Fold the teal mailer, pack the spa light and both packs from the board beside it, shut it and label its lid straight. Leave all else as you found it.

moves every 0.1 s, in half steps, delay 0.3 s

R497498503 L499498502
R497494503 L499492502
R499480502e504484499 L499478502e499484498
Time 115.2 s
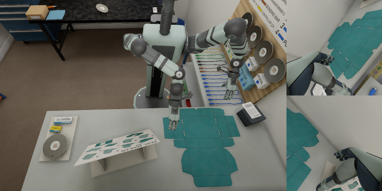C560 R547696322501600500493500400081t513490603i518589604m503590605r489590602e500625389 L639709376500600500507500600080t513510603i518411604m503411605r489410602e610608401

R499462502e504466499 L497462503e501466498
R497452503e502458499 L497452503e499456498
R497450505e502458499 L497450503e496456499
R499454502e502460499 L499454502e499458498
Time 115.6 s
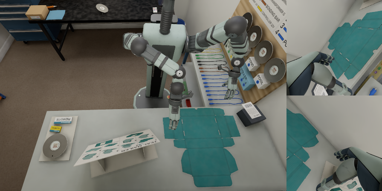C560 R548692322500600500493500400081t513490603i518589604m503590605r489590602e500624389 L639706376500600500507500600080t513510603i518411604m503411605r489410602e610606402

R499466502e503464497 L499466502e508464493
R499482502e503480495 L499482502e508480493
hold
hold
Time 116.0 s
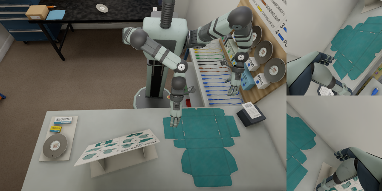C560 R547682322501600500493500400081t513490603i518589604m503590605r489590602e500614389 L639696376500600500507500600080t513510603i518411604m503411605r489410602e609596402

R497498503
hold
hold
B495506503
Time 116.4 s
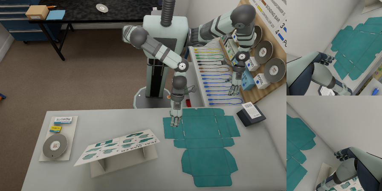C560 R548681322500600500493500400081t513490603i518589604m503590605r489590602e500611389 L639695376499600501507499600080t513510603i518411604m503411605r489410602e610593401

B486517509
B477528515
B473534518
B475532517
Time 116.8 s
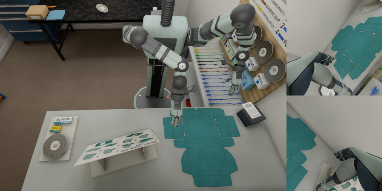C560 R549682323501600500494500400081t513490603i518589604m503590605r489590602e501611389 L640694378500600501506499600080t513510603i518411604m503411605r489410602e611593403

B482522512
B492509505
hold
hold
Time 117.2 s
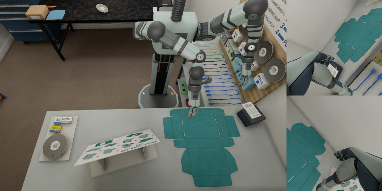C560 R574681336500600499499499400081t513490603i518589604m503590605r489590602e519611398 L662695395499600500501500600080t513510603i518411604m503411605r489410602e628593416

hold
hold
hold
hold
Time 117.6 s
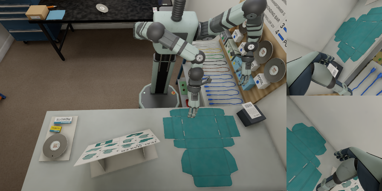C560 R570682334501600500499500400081t513490603i518589604m503590605r489590602e520611399 L658694394500600501501499600080t513510603i518411604m503411605r489410602e629593418

hold
hold
hold
R488520495501496502500 L498514473501502498500
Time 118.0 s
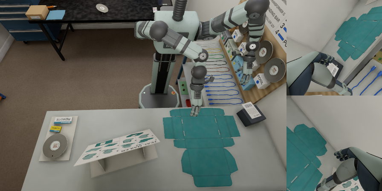C560 R574681336500600499500499400081t513490603i518589604m503590605r489590602e522611399 L662695396499600500500500600080t513510603i518411604m503411605r489410602e631593419

R484542490502492506500 L504530444503502495500
R475560480505490509500 L502544418504504493500
R465574475507490510500 L499550400505506490500
R458584471507488510500 L495556389507506488500
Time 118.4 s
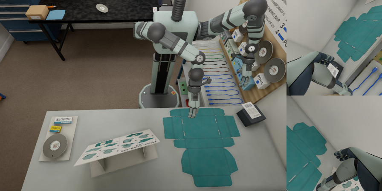C560 R571683335500600500501500400081t513490603i518589604m503590605r489590602e521612398 L660696393500600501501499600080t513510603i518411604m503411605r489410602e630594417

R453586470505486511500 L495560380507504488500
R454588472505486511500 L494560378507504488500e467580435
R458586473505486511500 L497562382505506488500e474584443
R463582476505488511500 L499562389505506488500
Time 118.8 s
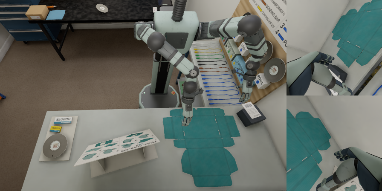C560 R564702328491599505510506401081t513490603i518589604m503590605r489590602e520620393 L661709368508599507505493600080t513510603i518411604m503411605r489410602e625605403

R466576477505488509500 L500560398505506488500
R468570478505488509500 L500558404505504490500
R467566481505488509500 L499556408505504490500
R472558484504490507500 L499550421503504491500
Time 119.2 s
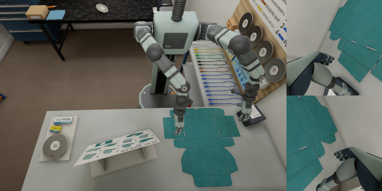C560 R555721322482598508519512403081t513490603i518589604m503590605r489590602e520633388 L661723343517598511509487599080t513510603i518411604m503411605r489410602e620622390

R475546487504494505500 L500542439501502491500
R486524494501496502500 L501522468
R494506502 L500504492499502498500
hold
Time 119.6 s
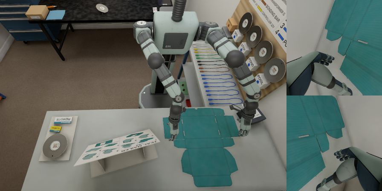C560 R548735317475596511526517405081t513490603i518589604m503590605r489590602e521645386 L661736323523596515511483598080t513510603i518411604m503411605r489410602e622640385

hold
hold
hold
hold
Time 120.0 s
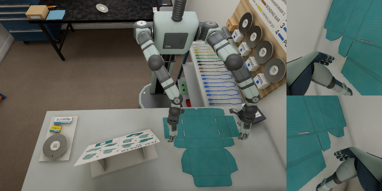C560 R547737316474596510527517405081t513490603i518589604m503590605r489590602e522649386 L661738321524596515511482598080t513510603i518411604m503411605r489410602e624646385

R495498506 L497496505
hold
hold
hold
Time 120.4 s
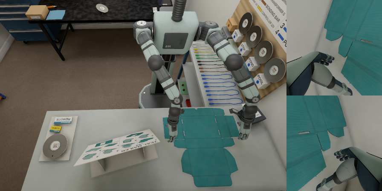C560 R547737316474596510527517405081t513490603i518589604m503590605r489590602e522649386 L661738320525596515511482598080t513510603i518411604m503411605r489410602e624646385

hold
R497522503 L501522502
R496544501 L503544503
R496548501 L501548504
R496538501 L501538502
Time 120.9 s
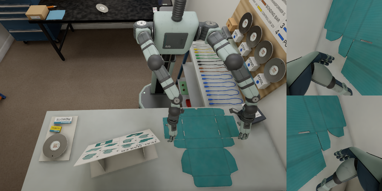C560 R547737316474596510527517405081t513490603i518589604m503590605r489590602e521648386 L661738321525596514511482598080t513510603i518411604m503411605r489410602e624645385

R495528504 L499526504
R497518505 L497516505
hold
L497506503
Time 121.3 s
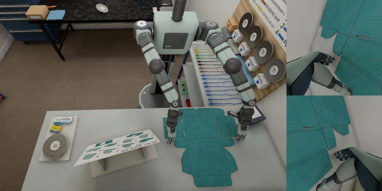C560 R547747316474596511527518405081t513490603i518589604m503590605r489590602e523658387 L662748320524596515511482598080t513510603i518411604m503411605r489410602e626654385

R497508505
L497506503
L497506505
R495504512i501500500 L497502511i501500500
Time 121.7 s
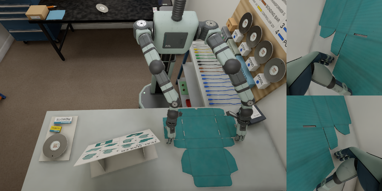C560 R547748316474596509527516405081t513490603i517589604m503589605r489590602e524660387 L662749321525596513511483598080t513510603i517411604m503410605r489410602e627656386

R496502520 L497500518
R493500531m502500501 L494498529m501501501
R490500541m502498501 L491498538m502502501
R484500549i501498501e472476490 L485500546
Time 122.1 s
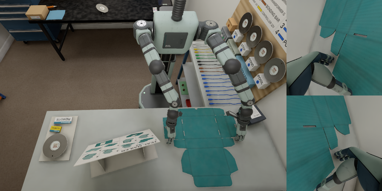C560 R547748316474596509527516405081t513490603i517590604m503590605r489590602e523659387 L662749321524596513511484598080t513510603i517410604m503409605r489410602e626655386

R479502555m501496501 L478500553i501502501
R471502557 L472500559
R467502562i500498501m500496501 L466500561i500502501m501503501
R466502565 L465500563m500503500e461482497
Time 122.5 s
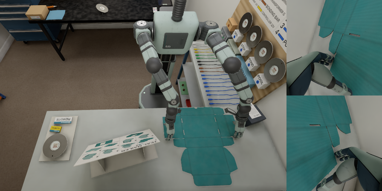C560 R545748323474596509527516405081t513490603i518590604m504592605r489590602e518652385 L661749327525596513511484598080t513510603i518410604m504409605r489410602e622650385

R465502563m500496501 L465502563
R466500559 L468500560
R468502554i499499500 L470500553
R474502546 L474500544
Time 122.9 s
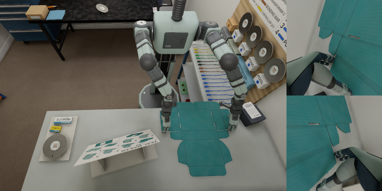C560 R539748335475596509527516405081t513490603i518589604m504590605r489590602e510645384 L655749340525596513511484598080t513510603i518411604m504410606r489410602e615644384

R478502538m500498500 L480500536m500499500
R486502523 L488500522
hold
Rm500499500 Lm500499500
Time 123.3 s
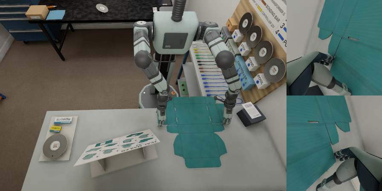C560 R533748345475596509527516405081t513490603i518588604m504589606r489590602e504640385 L649749350525596514511483598080t513510603i517411604m504412605r489410602e609640384

R497502505502500501500
R497498505t500502501i500494502m500498500r500498500 L499496502
R497476505t500505501i500490502m500495500r500495500 L499472502
R500456506t500508501i500487501m500492500r500492500 L494450502500502500500i501500500
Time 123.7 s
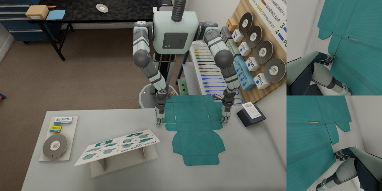C560 R532748348475596509527516405081t513489603i517589604m504588605r489590602e503639385 L647749353525596514511483598080t513510603i517411604m504411605r489410602e608639384

R508462520494492495500t500510501i500488500m500490500r500490500 L484458501501512502500i500499500
R521480542488480489500t500510501i501491500m500489500r500489500 L467484502500526506500
R537490566480466481500i501496500m500489500r500489500e467496502 L447498497501544510500
R551494585473456475500t500504499i500496500m500495500r500490500 L434502495502558514500
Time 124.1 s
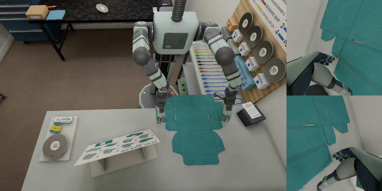C560 R532742349474596509528516405073t513494604i517578606m504582605r490584602e502635385 L646742353525596514513483598080t513511603i518412605m504410605r489410602e607635385

R546496580475460474500t500503498i500496500m500495500r500495500 L438502496502554514500
R536498562481468479500t500506499m500496500r500496500 L449502499502542512500
R533498555484470482500t500501500m500498500e461540497 L456500499501538510500
R533498555484472482500t500512500i500492499m500494499e457558496 L458500498500538508500
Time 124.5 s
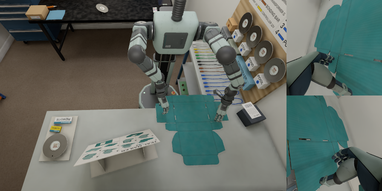C560 R542740363489599488553496415055t513504605i518571606m504571605r490571602e496633386 L635742352520598507547484587080t513511603i518411604m504410605r489410602e608634385

R533498555481472481500t500502500i500499500m500499500e461578495 L457502496501538510500
R535498554481470481500t500503500i500499500m500499500e465596500 L455502497501538510500
R537498553480470481500i500503500m500502500e480602504 L456502499501538510500
R538498555480470481500i500502500e496594507 L456502499501538510500
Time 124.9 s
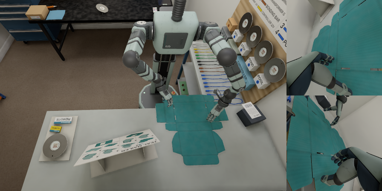C560 R550740375507597475568478430043t513510605i518565605m504567605r490568602e489641385 L625742351514599503572488569080t513511603i518411604m504410605r489410602e610637385

R545500559479468479500e496592514 L453504498501540510500
R557500564476464478500e506590519 L448504495500544513500
R561502561477468480500 L451510498501540510500
R556502539486480488500 L470510499500526506500e516524499
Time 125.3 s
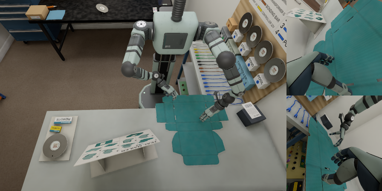C560 R558739386525591466577460451044t513511605i518567605m504568605r490568602e485662386 L615743350507600501589493544080t513511603i518411604m504410605r489410602e611641384

R550516520 L485516500501512504500e521520500
R545538509499498498500 L496526501
R537550505 L501532502
R528550504 L501530504
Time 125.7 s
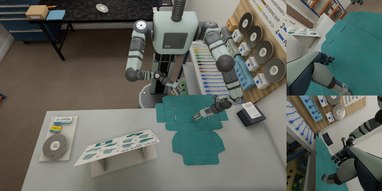C560 R570740396542582461579446471044t513511605i518567605m504568605r490568602e489677389 L606745349501600500598499522080t513511603i518411604m504410605r489410602e613647384

R518540503 L499526504
R509520501
Lm499500502
hold
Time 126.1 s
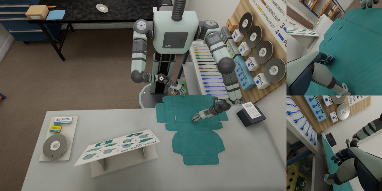C560 R579751397543582462579446472044t513511605i518567605m504568605r490568602e496685392 L606750349499600499598502520080t513511603i518411604m504410604r489410602e616652384

Lm499500503
L501522504t501498501
Lm498499503
R499500496 Lt501497501
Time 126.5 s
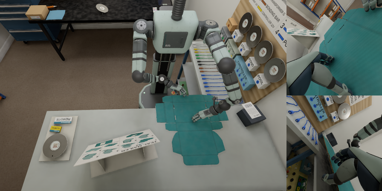C560 R580752397543582462579445472044t513511605i518567605m504568605r490568602e498687393 L606750349497600499598503520080t512512603i518411604m504411604r489410602e617653384

hold
hold
Lt500497501
Lm497498502
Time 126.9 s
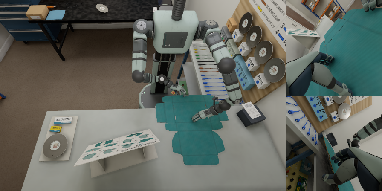C560 R580752397543582462579446472044t513511605i518567605m504568605r490568602e498687392 L606750349497600499598503520080t513512603i518411604m504411605r489410602e618653384

Lt500496501
R499500498
R504500484
R506500471
R504488472
R501474477502500501500 Lt501496501m497498501
R502458479510504505500
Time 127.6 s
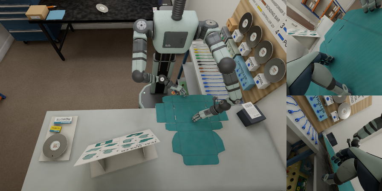C560 R580752396543582461579446472044t513511605i518567605m504568605r490568602e498686392 L606750349497600499598504520080t512511603i518411604m504411605r489410602e618653384

R503442476519508507500
R502440466523508508500t497504500e487404472
R501448456523510508500t495507499e483400480
R503458443523512508500t494509499e490410486 Lt501495501
